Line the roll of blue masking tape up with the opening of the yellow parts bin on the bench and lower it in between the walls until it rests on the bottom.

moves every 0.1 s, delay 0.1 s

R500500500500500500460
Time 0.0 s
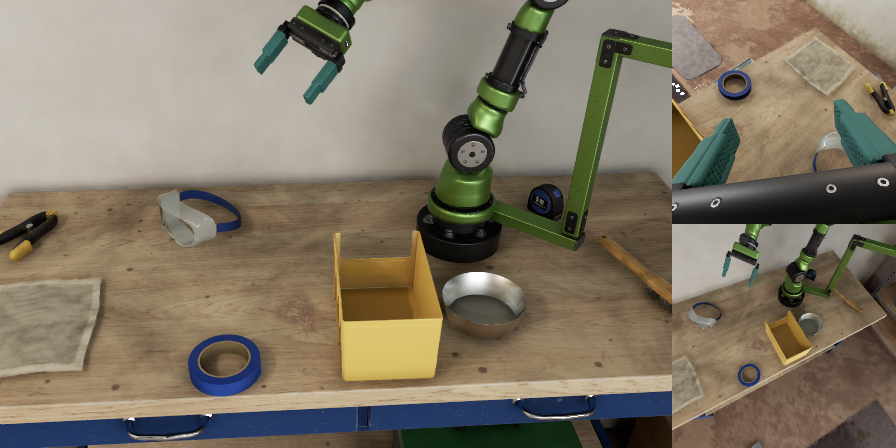C533 R478615532442560445420470552094e589579555

R500502497500500500460
R499506492501499499460
R497513482502499497500
R496521471502499495460
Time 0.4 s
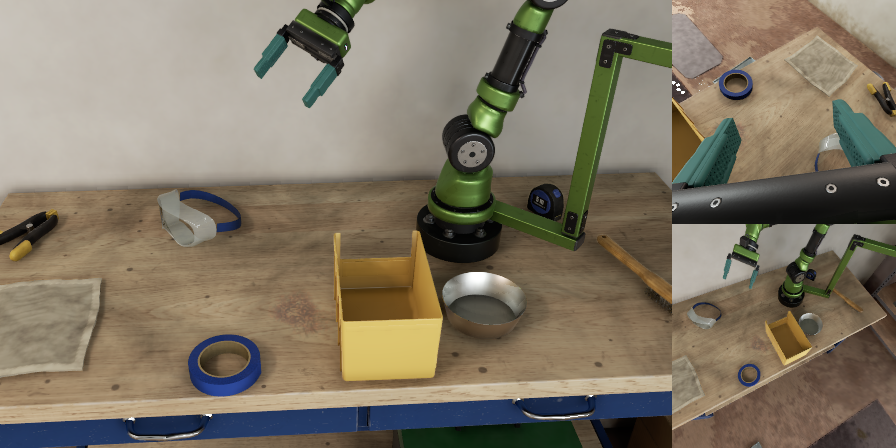C533 R478616529443561445419470551084e589579555

R495528463503498494473
R494532458504498494500
R494534456504498494500
R495535457503498493500
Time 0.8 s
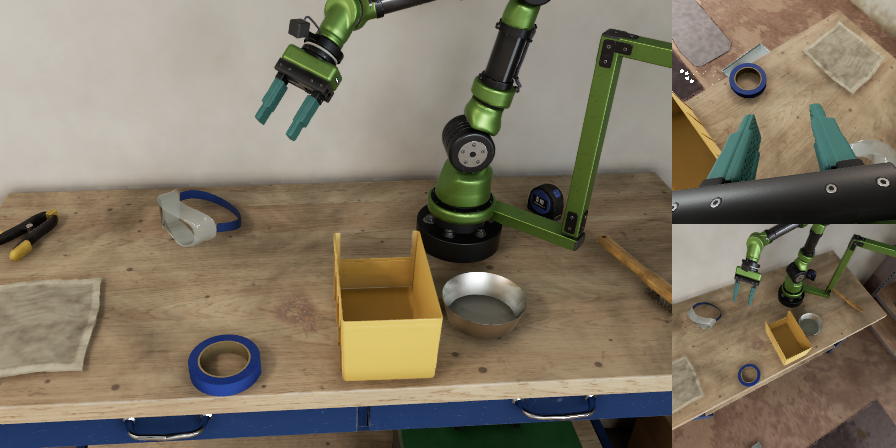C533 R476629513450568447416475547050e582577553

R495537458503498493500
R495537458504498494500
R495538459504498494500
R494538460503498493500
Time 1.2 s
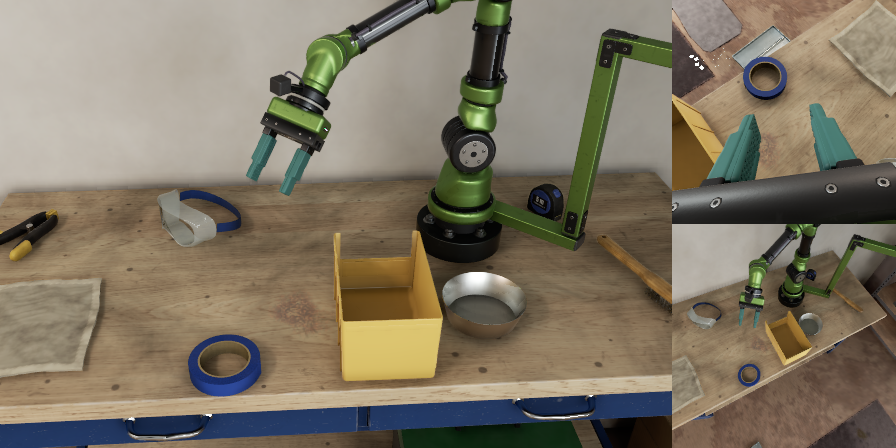C533 R473647492460577450412482543050e562574550

R495539460503498493500
R495540461504498494500
R495542462504498494500
R494543464504498493500
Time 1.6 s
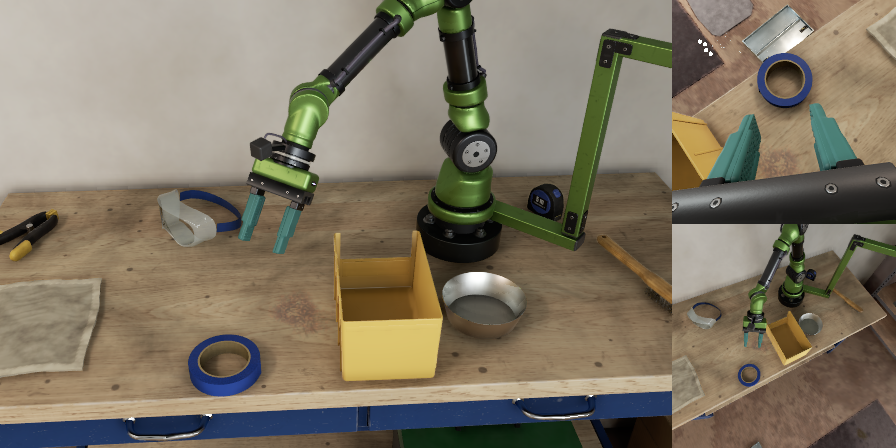C533 R471662477469582453409488540050e546576546

R494544466504498493500
R495545468503498494500
R495544472503498494500
R495542477503499494500
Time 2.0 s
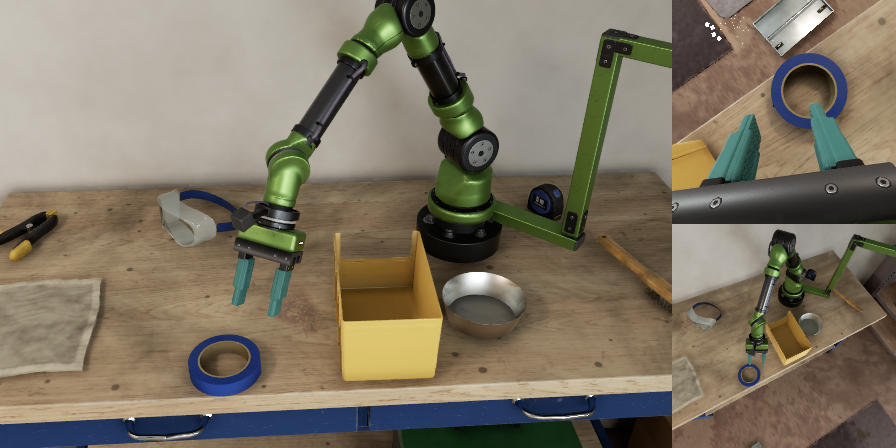C533 R469684461480588457407497536050e525587531

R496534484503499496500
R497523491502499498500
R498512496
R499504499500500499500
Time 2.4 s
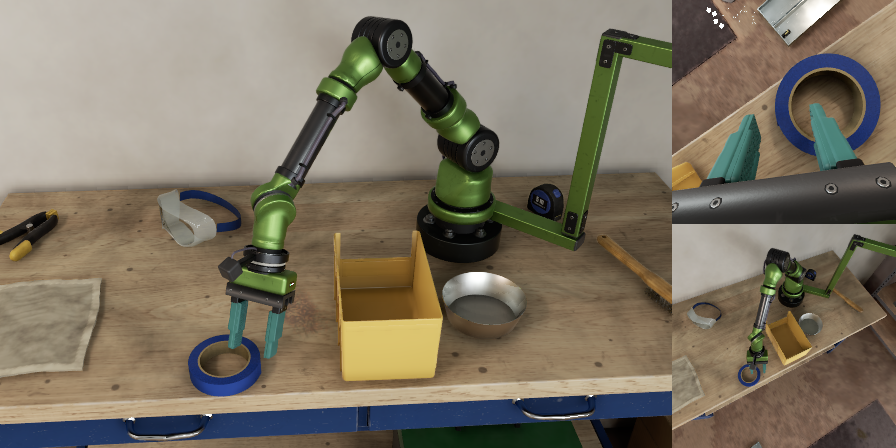C533 R468694456485590460406500535050e519594525

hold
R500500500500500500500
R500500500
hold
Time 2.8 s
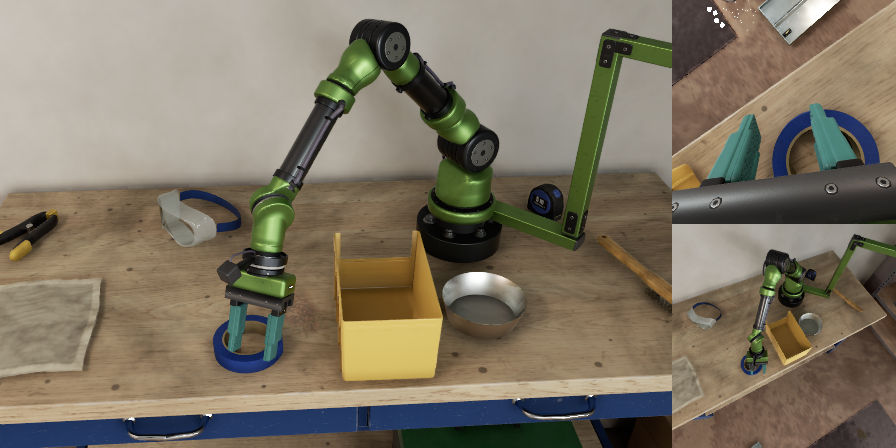C533 R468695456485590460406500535050e518595525

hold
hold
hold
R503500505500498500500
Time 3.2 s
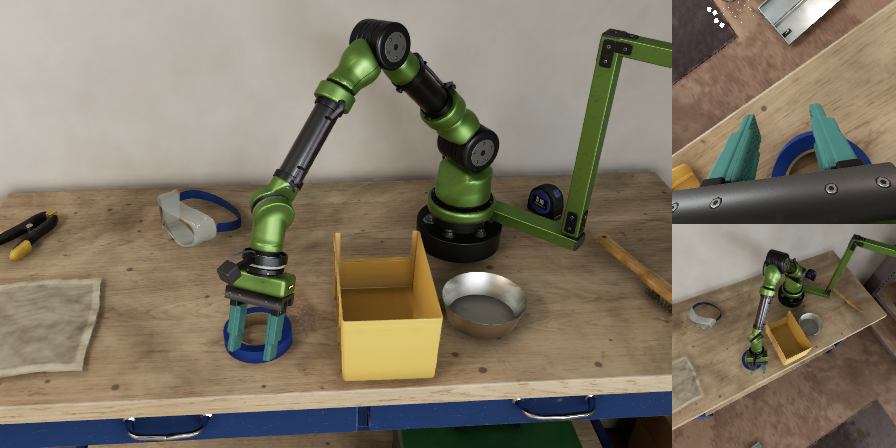C533 R468695456485590460406500535050e518595525

R506499511500495500500
R512498521501491500500
R517497529501488500500e500490529
R519498533501486500500
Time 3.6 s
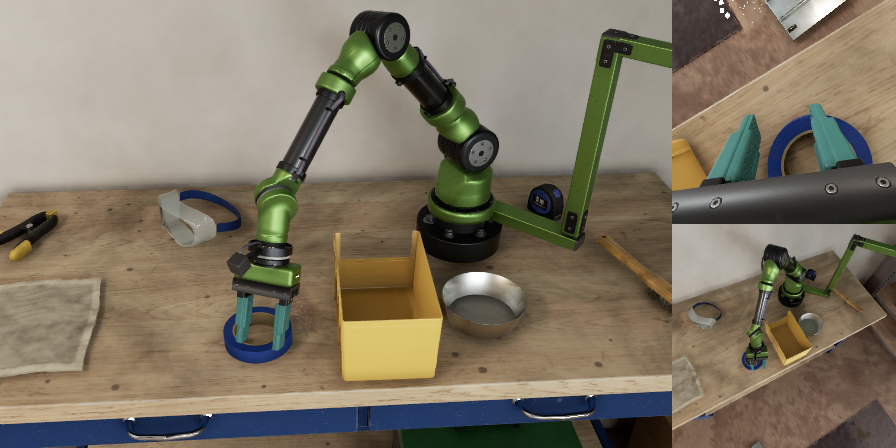C533 R472694463489591459403500526050e518593529

R518502532501486500500
R514510524501489499500
R509517514501492499500
R505519506
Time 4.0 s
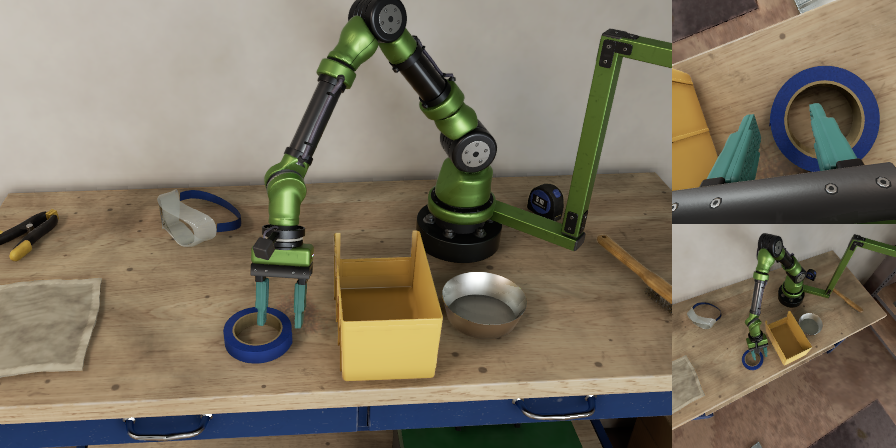C533 R479696475496591459400500508050e518590541

R502517501500499500460
R500512499500500500460
R500508499500500500460
hold
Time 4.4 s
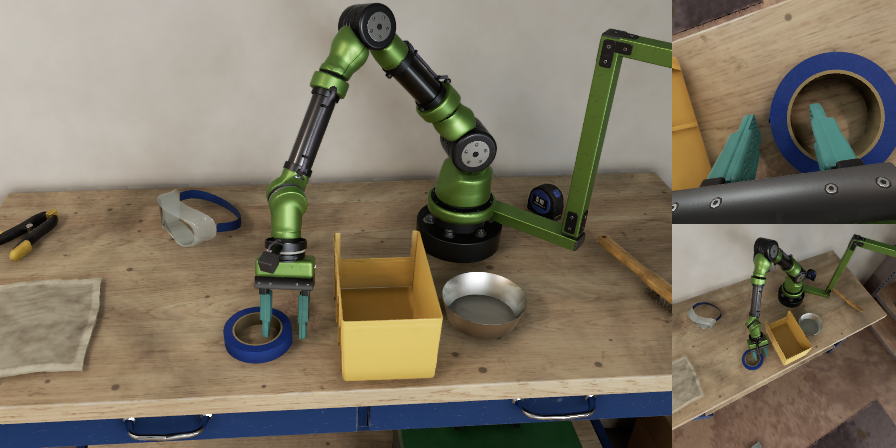C533 R479703475498591459400500506046e513593540

R500501500500500500461
hold
hold
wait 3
R500496500500500500505
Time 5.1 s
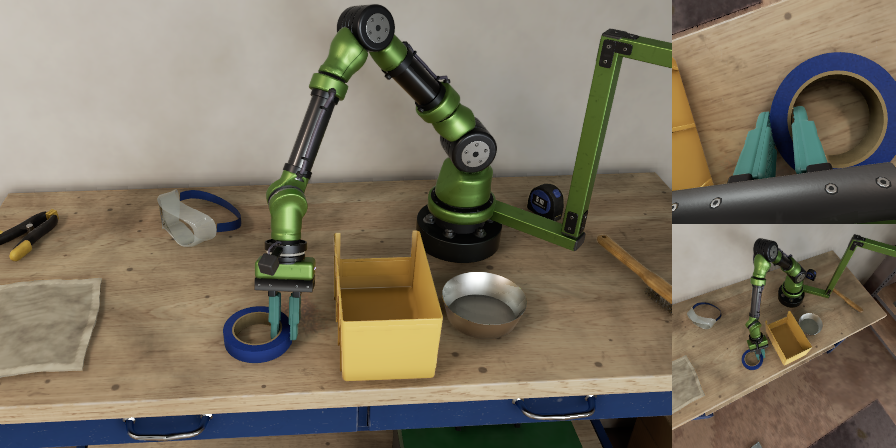C533 R479703475498591459400500505020e513593540

R500489500500499500500
R500477499500496500500
R501467500500492500500
R503457500500488501500e517486513
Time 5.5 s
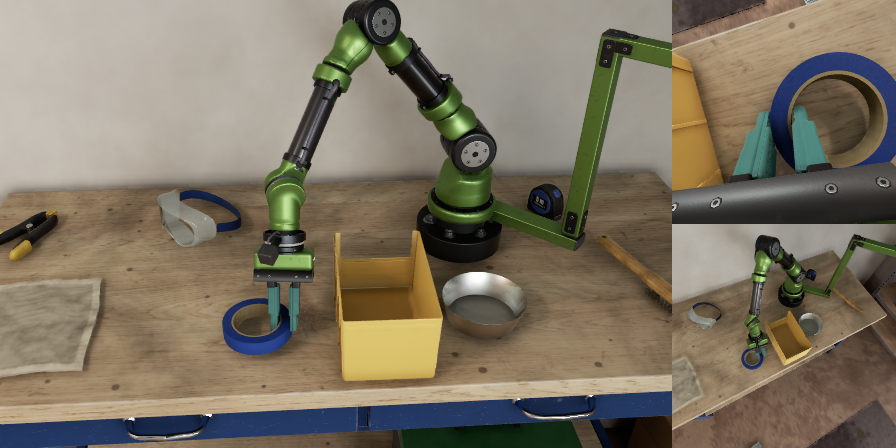C533 R480697475500591459400500501021e515591541

R506451501500484501500
R512450502500482500500
R519452503500481499500
R529459504500481500500
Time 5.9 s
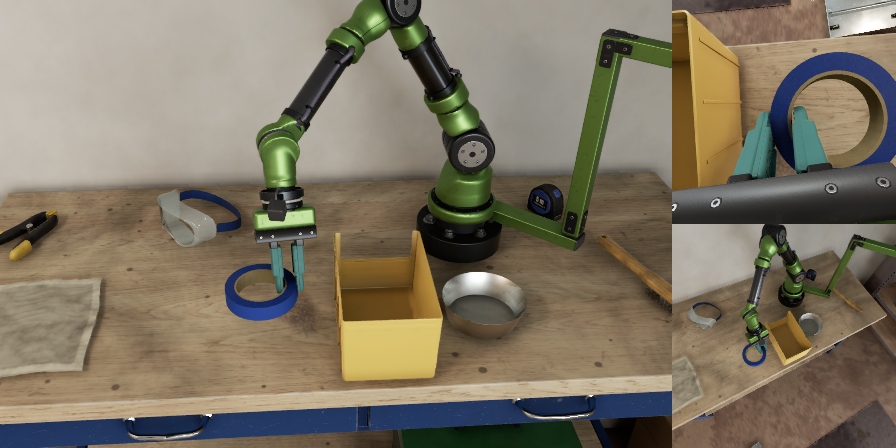C533 R485674476511591460403500474021e526583547

R538466506500481500500
R546477507500481499500e536486500
R550486508500480499500e539487496
R552495509500480500500
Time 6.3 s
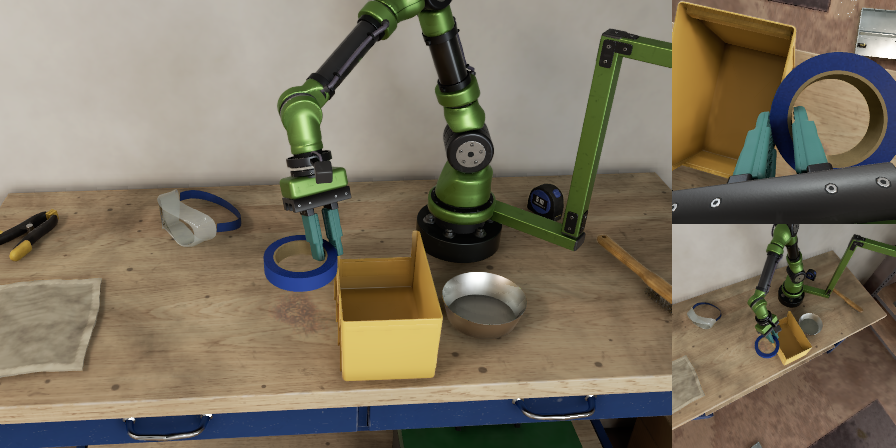C533 R504663479522591465415500448021e542577548

R552501509500481500500
R547505509500482499500
R540507507500484499500
R528507505500489500500
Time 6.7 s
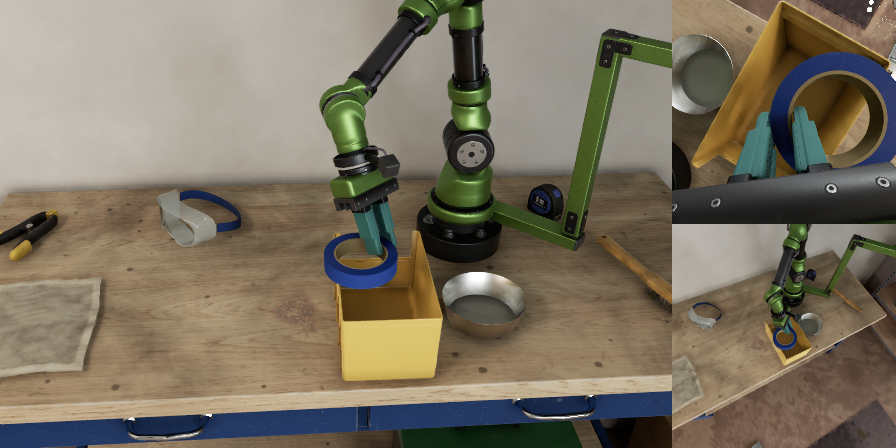C533 R522664483530591471430500429021e552575548

R517505503500493500500
R507502501
R502501500500499500500
R500500500
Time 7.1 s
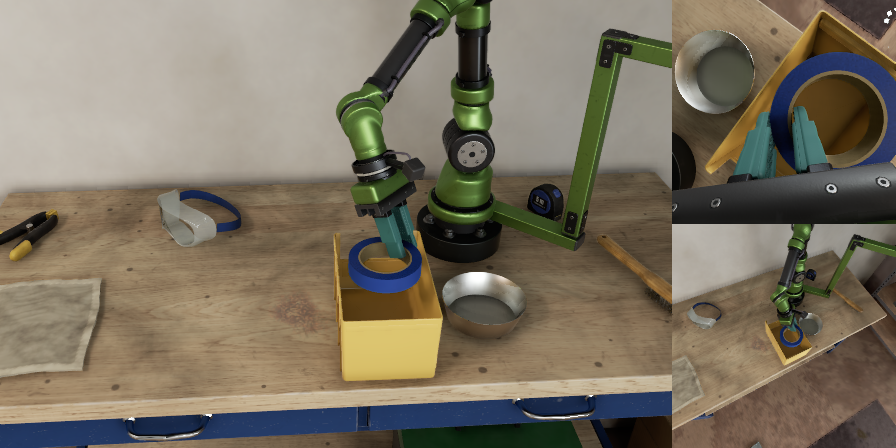C533 R528666484532591474436501423021e556575548

hold
R499500500
R499506500
R499514500
R500526500499500501500
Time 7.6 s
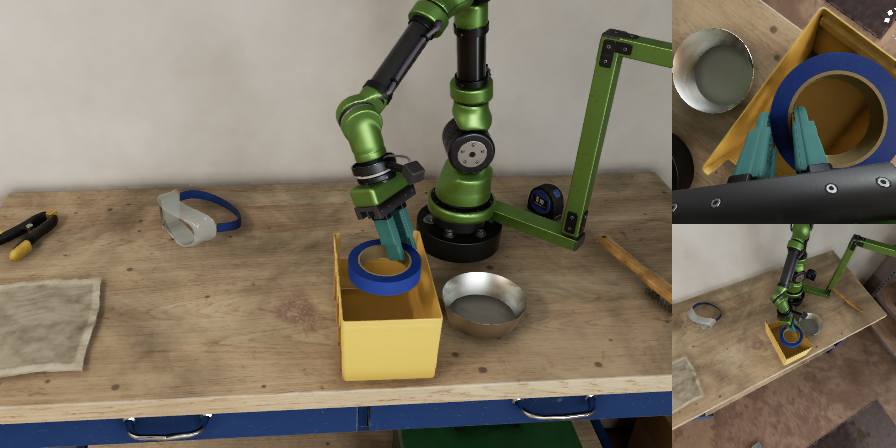C533 R528668484532591474436501423021e555575547

R500536499
R500542500
R499543500
R499542500499500501500
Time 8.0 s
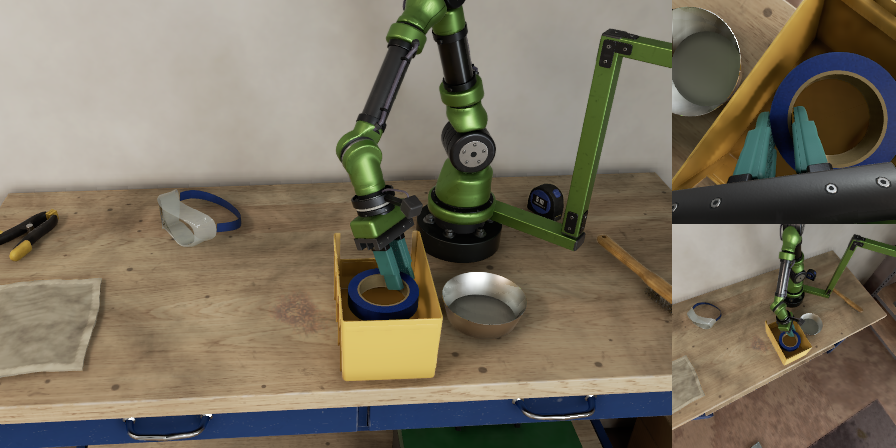C533 R528684484532591474437500423021e543577546

R500539500
R500531500
R500522500
R499514500
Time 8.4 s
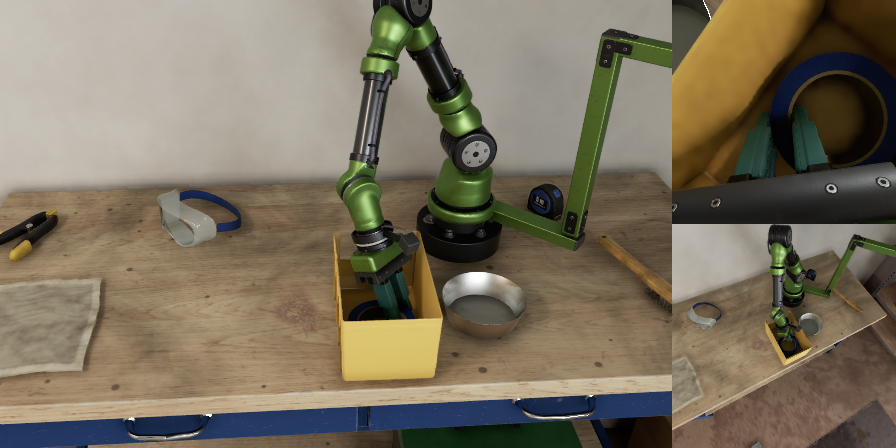C533 R528700484531591473437499423021e528583542

R499508500
R500503500
hold
hold
R500502500500500500515
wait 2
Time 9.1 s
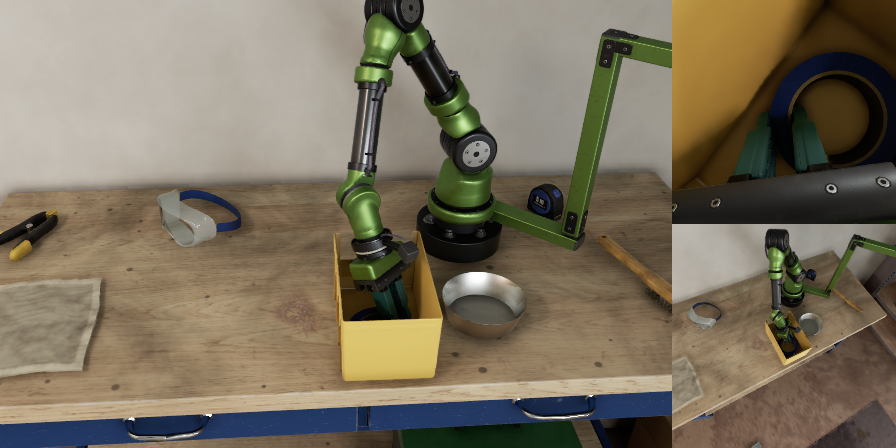C533 R528702484531591473436499423021e524586540

hold
hold
hold
R500496500
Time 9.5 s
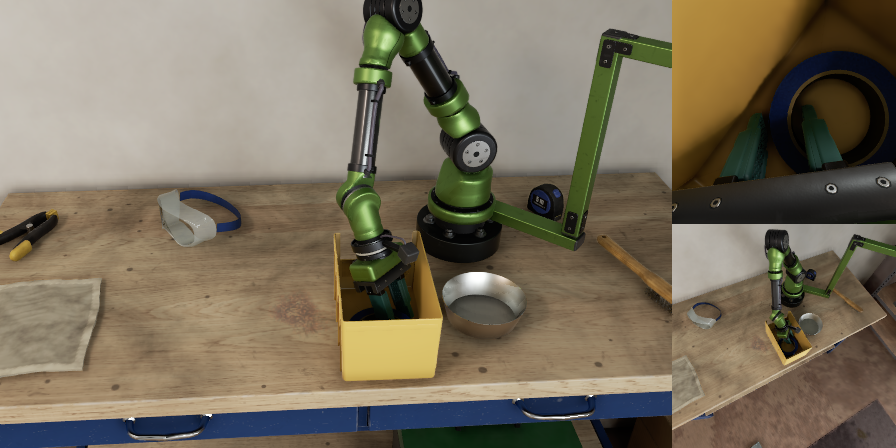C533 R528703484531591473437499423036e524586540

R500490500
R500479500e517489510
R500465500e529484514
R500454500
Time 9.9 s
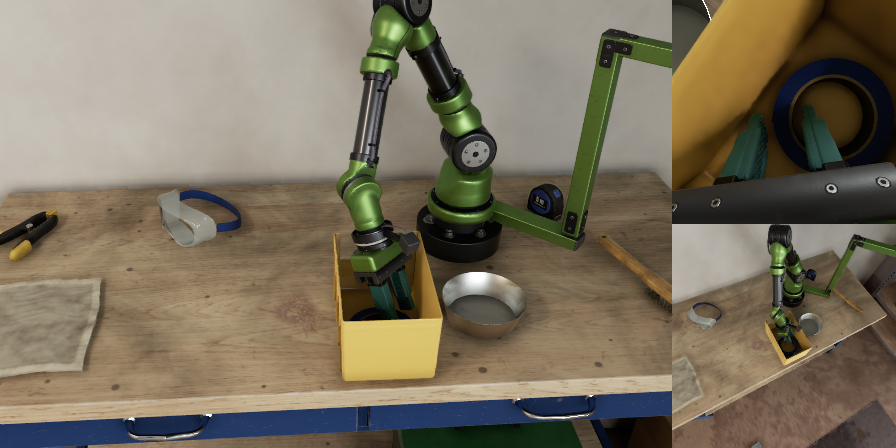C533 R528696484531591473436499423036e528583542

R500448500
R500445500500500500540
R499444501500500499540
R497447503500500499540
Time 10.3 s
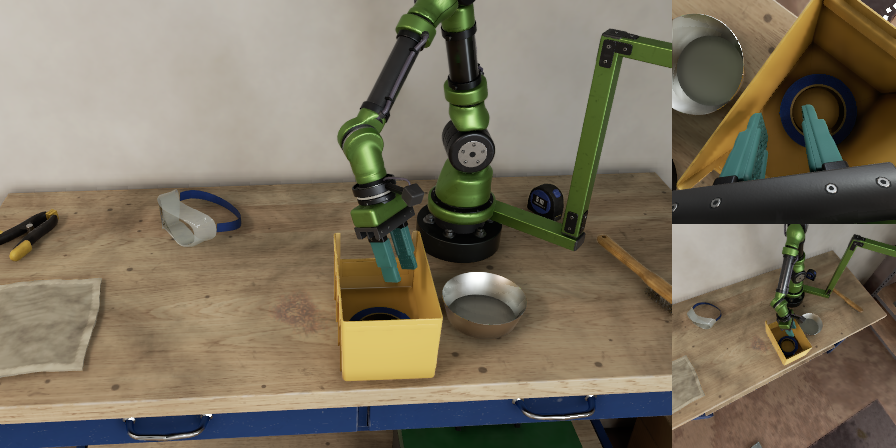C533 R528671484531591473436499423036e553575547

R493452506500500500540
R492462507500500500540
R493475506500500499540
R495487504500500499531
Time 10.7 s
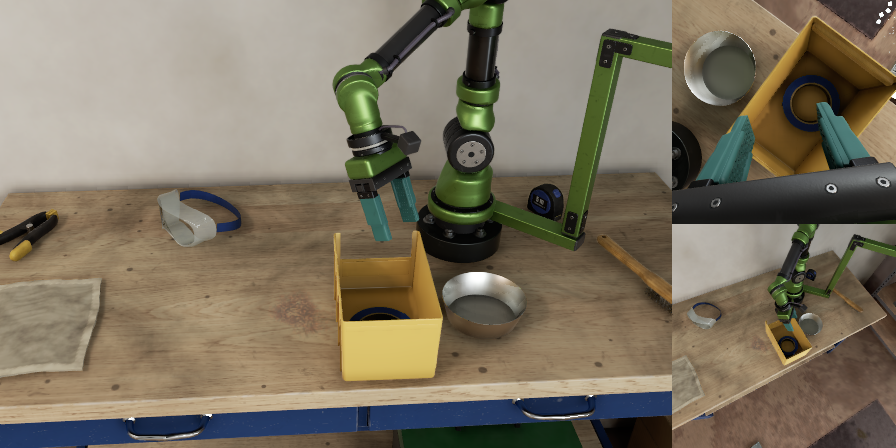C533 R525654486531591473436499423076e564574548

hold
hold
R500500500
hold
